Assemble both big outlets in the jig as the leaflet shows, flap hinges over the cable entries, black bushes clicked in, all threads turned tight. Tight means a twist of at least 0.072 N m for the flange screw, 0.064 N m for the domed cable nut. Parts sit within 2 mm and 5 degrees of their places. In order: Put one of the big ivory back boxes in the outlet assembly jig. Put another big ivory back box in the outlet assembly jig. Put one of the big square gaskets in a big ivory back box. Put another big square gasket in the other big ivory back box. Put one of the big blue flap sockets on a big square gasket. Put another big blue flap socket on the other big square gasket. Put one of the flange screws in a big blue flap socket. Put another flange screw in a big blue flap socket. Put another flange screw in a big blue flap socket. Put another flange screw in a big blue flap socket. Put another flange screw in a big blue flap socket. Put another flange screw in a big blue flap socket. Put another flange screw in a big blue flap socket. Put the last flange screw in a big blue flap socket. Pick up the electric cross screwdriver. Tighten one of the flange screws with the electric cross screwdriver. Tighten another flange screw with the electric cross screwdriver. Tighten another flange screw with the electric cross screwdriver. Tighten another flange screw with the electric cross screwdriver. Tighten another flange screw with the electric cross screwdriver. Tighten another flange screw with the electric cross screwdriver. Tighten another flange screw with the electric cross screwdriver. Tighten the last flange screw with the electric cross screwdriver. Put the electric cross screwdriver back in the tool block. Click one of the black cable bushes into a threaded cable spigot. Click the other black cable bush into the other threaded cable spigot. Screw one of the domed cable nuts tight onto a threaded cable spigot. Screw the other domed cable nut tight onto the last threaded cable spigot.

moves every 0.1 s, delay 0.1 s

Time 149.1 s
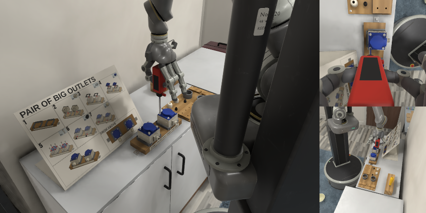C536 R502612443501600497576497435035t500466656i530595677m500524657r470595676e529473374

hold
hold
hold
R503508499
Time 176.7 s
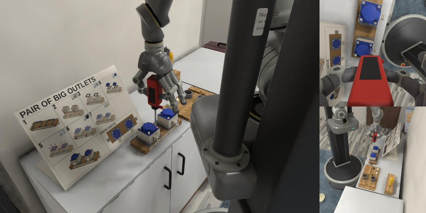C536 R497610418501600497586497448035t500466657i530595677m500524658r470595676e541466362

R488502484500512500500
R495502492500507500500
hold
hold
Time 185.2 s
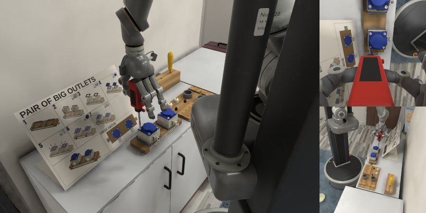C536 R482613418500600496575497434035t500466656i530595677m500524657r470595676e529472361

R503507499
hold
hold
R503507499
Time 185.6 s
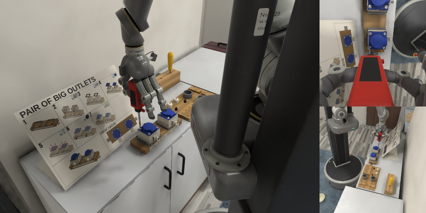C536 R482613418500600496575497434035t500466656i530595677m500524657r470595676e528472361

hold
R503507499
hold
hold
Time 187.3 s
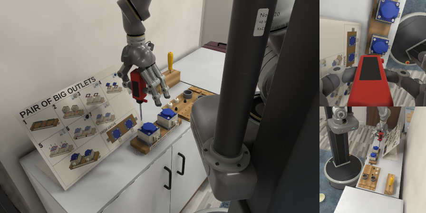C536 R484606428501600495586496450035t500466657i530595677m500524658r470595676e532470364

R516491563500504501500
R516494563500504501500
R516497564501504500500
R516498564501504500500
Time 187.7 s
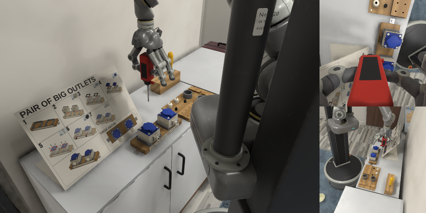C536 R490603456501600495583496444035t500466657i530595677m500524658r470595676e527475378

R517499564501504500500
R517500564501504501500
R516502563501504501500
R516503563502504500500
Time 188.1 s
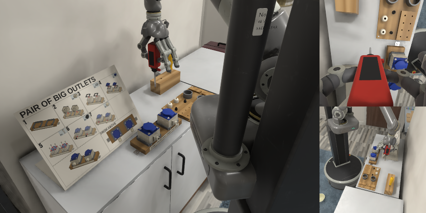C536 R497603485501600494580496439035t500466657i530595677m500524658r470595676e522486396

R516505562502504500500
R515507558501504501500
R515509555501503501500
R513512545502502501500
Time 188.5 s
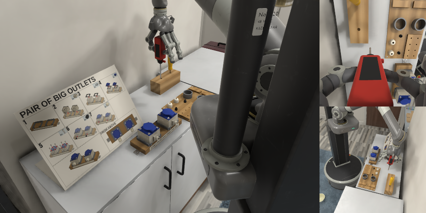C536 R503606513501600494576495435035t500466657i530595677m500524658r470595676e523502418

R510516533
R505512517
R502505505
hold
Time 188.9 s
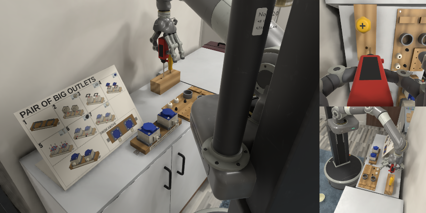C536 R506613526500600494575496434035t500466657i530595677m500524658r470595676e528517431

hold
hold
R503498498
R501498498
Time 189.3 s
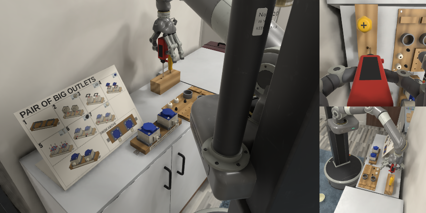C536 R506612526500600495575497434035t500466657i530595677m500524658r470595676e528517431

R496501500
R494506500500499500500
R498509499
R502511498
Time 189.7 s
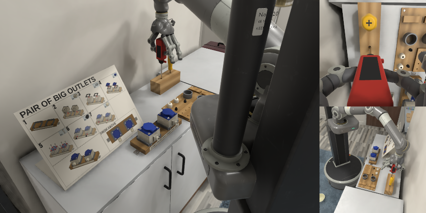C536 R503614527500600495576497435035t500466657i530595677m500524658r470595676e527519432

R504514498
R504519498
R504525497
R504526497
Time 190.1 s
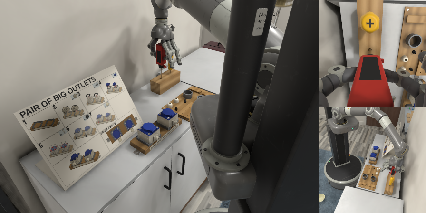C536 R503622527500600495576497435035t500466657i530595677m500524658r470595676e527522433

R504521498
R504513498
R504505498
hold
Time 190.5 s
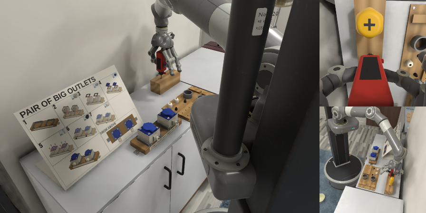C536 R503631527500600495576497435035t500466657i530595677m500524658r470595676e526527435

hold
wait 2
R503499496
hold
hold
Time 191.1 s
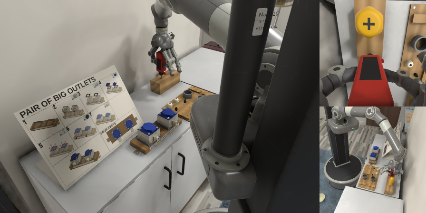C536 R503631527500600495576497435035t500466657i530595677m500524658r470595676e526527435

R504500497t500517494m500473485
Rt500508497m500486494
Rt500500501m500499500
Rt500499503m500501500
Rt500498505m500502500
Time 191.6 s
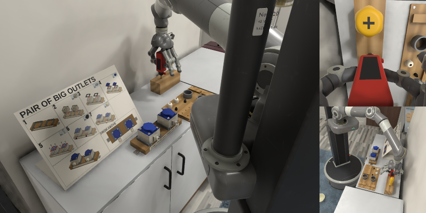C536 R503631527500600495576497435038t500464658i530595677m500525659r470595676e526527434

Rt500497507m500503499
Rt500492513i500511494m500513508r500511494
Rt500492511i500517491m500514509r500517491
Rt500495505i500520488m500510506r500517490
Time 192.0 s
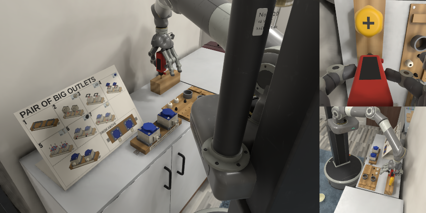C536 R503631527500600495576497435052t500458669i530600674m500534664r470600673e526527434

Rt500500498i500516489m500503502r500515490
Rt500502494i500513490r500513491
R503493498t500503494i500509493r500510493
R503483499500501500500t500503495i500505495r500506495
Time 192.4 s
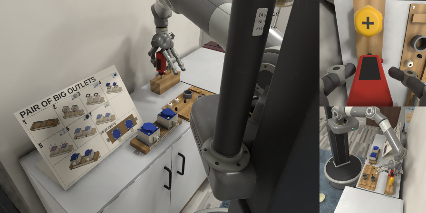C536 R503631526500600495576497435060t500456669i530621660m500540668r470621661e526527434

R503471498i500502498
R505464496i500501499r500502498
R507462495
R508463493i500505496
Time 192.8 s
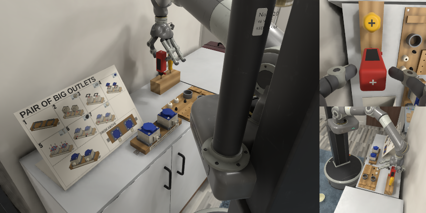C536 R503616527500600496575498434057t500459665i530621660m500540668r470624657e527521432

R510469485
R515479472i500502498
R519489463
R519496459500500500500
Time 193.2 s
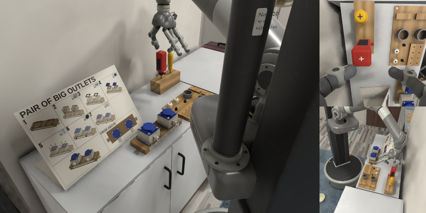C536 R506604519500600495575497434058t500458666i530625657m500540668r470625657e527509426

R518502457
R520507452
R522510448
R521511451
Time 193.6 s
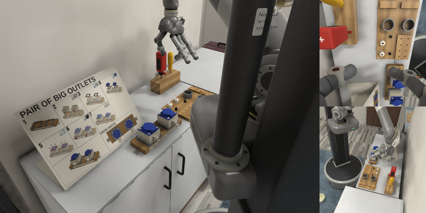C536 R514606499499600496575498434058t500458666i530625657m500540668r470625657e527493411

R517510460
R512507475
hold
R502500499
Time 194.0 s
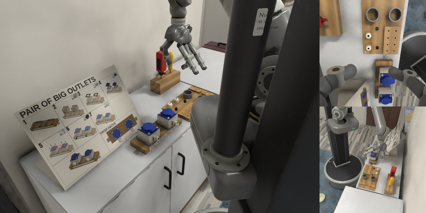C536 R520609485499600496575498434058t500458666i530625657m500540668r470625657e530484402

hold
R502500499
hold
hold
R502500500
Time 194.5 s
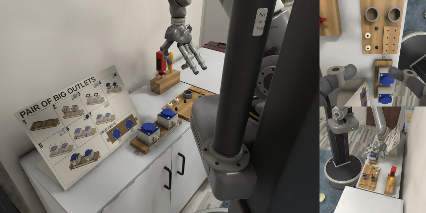C536 R520609485500600495575497434058t500458666i530625657m500540668r470625657e530484402

hold
R502500500
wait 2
B500500502
B497500512
B493500529
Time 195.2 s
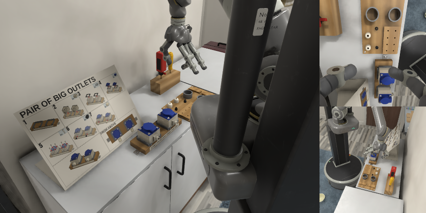C536 R519609485500600495575497434058t500458666i530625657m500540668r470625657e530484402

R500499498 B490500545
B487499557
R501500499 B485499563
B485499563
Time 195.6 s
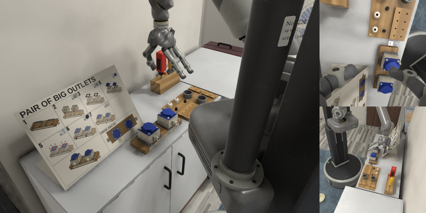C536 R500609470501600495584497446058t500458666i530625657m500540668r470625657e523484391

B486499558
B489500548
B492500533
B494500517
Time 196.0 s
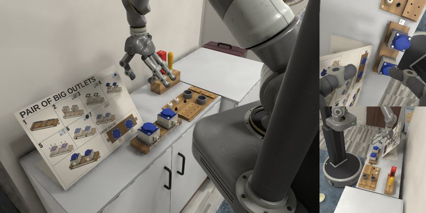C536 R482608449501600496592498461058t500458666i530625657m500540668r470625657e516484375

R494506502 B491500502
B480500491
B466501485
B456501483
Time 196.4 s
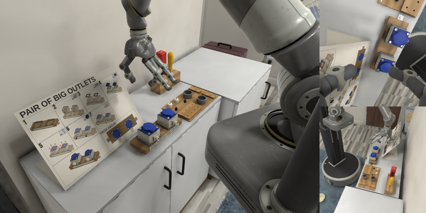C536 R485609444501600495592497461058t500458666i530625657m500540668r470625657e514488370

R497501498 B454501484
B460501486
B472501489
B488500496
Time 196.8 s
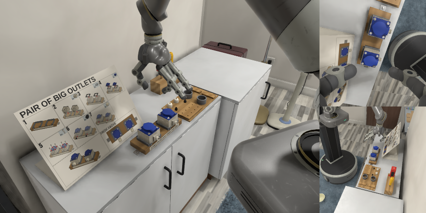C536 R498609431501600496590497456058t500458666i530625657m500540668r470625657e523489356

hold
hold
hold
hold
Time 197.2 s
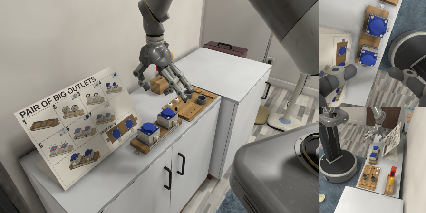C536 R499609430501600496590497456058t500458666i530625657m500540668r470625657e525489354

hold
hold
hold
hold
hold
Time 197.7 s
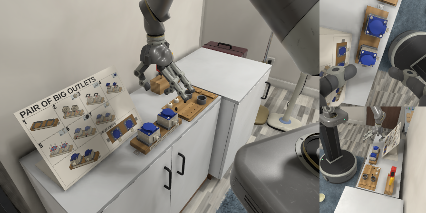C536 R499609430501600496590497456058t500458666i530625657m500540668r470625657e525489354

R506512512500494500500t500502497m500496494
R512524525500486500500t500512492m500488492
R515531532500473500500m500489494
R516531532501460501500m500490497
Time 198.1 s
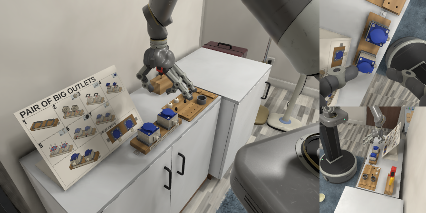C536 R502616438502600496596497471044t500464661i530625657m500532662r470625657e524492360

R517530531501453502500t500504498m500489499
R516529531501452502500t500502500m500494500
R515529531501452502500t500503501m500495500
R515528530502451502500t500506501m500496500
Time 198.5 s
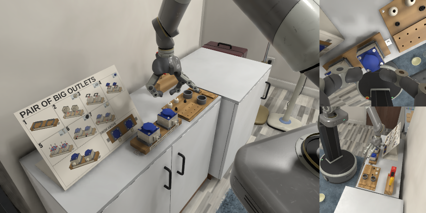C536 R509629451502600498592499540028t500471657i530625657m500522660r470625657e530500376

R515528529501451502500m500496500
R515528529501452501500t500505500
R515529530501453501500t500504500
R515529531500456502500t500504500
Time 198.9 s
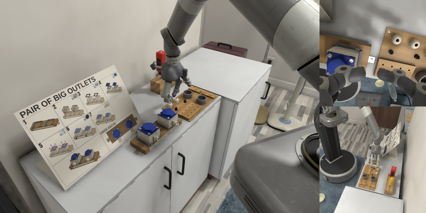C536 R516641465502600500539500592018t500476658i530625657m500518660r470625657e539509391

R514527529500469502500t500500499i500499501m500498499
R513523524501482501500t500504497i500495504m500491495r500495504
R506514513501492500500t500501499i500499501m500498499r500499500
R502505504t500502501i500501499m500503502r500501499
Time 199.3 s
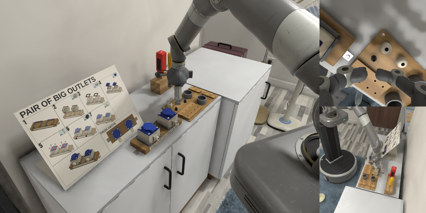C536 R522652476500600499498501600010t500479657i530622659m500513658r470622659e547521403

Rm500505503
hold
hold
hold
R499501500
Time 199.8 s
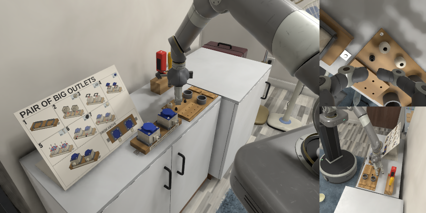C536 R522652476500600500498500600013t500480658i530624657m500517660r470625657e547523403

R497502500
hold
hold
hold
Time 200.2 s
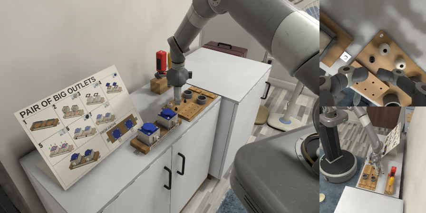C536 R521652476500600500498500600013t500480658i530625657m500517660r470625657e547523403

R500509500
R500518500
R500521500500499501500
R499518500
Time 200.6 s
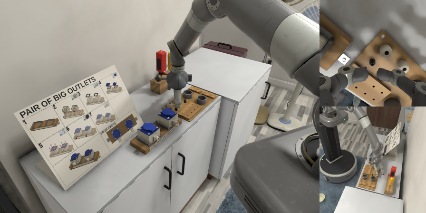C536 R521657476500600500498500600013t500480658i530625657m500517660r470625657e547526404

R500515499
R500512500t500505500m500496500
R500507500t500506500m500495500
Rm500495500
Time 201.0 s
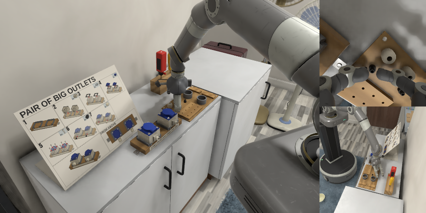C536 R521663476500600500497500600010t500482658i530625657m500515660r470625657e547530406

Rt500504500m500495500
Rt500504500m500495500
Rt500501500m500498500
Rt500501499i500498502m500497498r500498502
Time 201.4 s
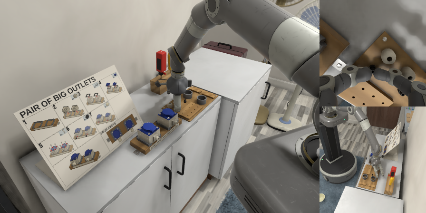C536 R521663476499600500497500600002t500486659i530625657m500511661r470625657e547530406

R500502500t500501498i500493506m500496497r500493506
R500500500t500503498i500493506m500494497r500493506
R500492500i500492506r500492506
R500482499500499501500i500492506r500492506
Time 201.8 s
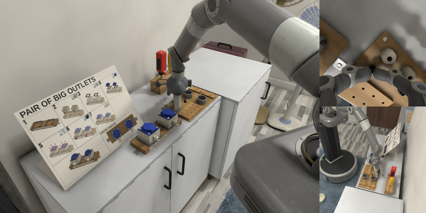C536 R521662476499600500497500600002t500486658i530619662m500511661r470619662e547530406

R499475495499494507500i500492506m500495497r500492506
R498473490498489514500i500493505r500492505
R498476487497485519500
R497480484495482522500r500495503
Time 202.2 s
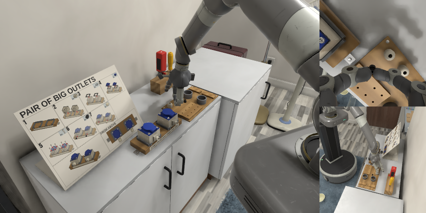C536 R520651473485599498485500599002t500486658i530610669m500511661r470609669e555520406

R495484482493481524500
R495487481491481524500
R494489481489481523500
R493491481488481522500i500498501
